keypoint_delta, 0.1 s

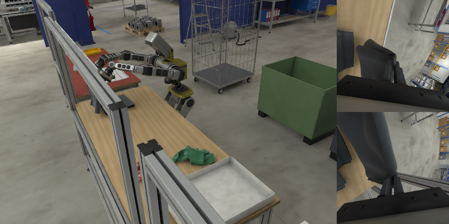R -742 894 2155, -62 68 -40, -57 -73 -37, 7. L -629 894 1979, -62 68 -40, -57 -73 -37, 7. Base. Camera 1977, -3 51 86, 100 6 0

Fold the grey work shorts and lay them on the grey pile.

R495528500488487493495491498 L495528499496492498489487494 B500500500
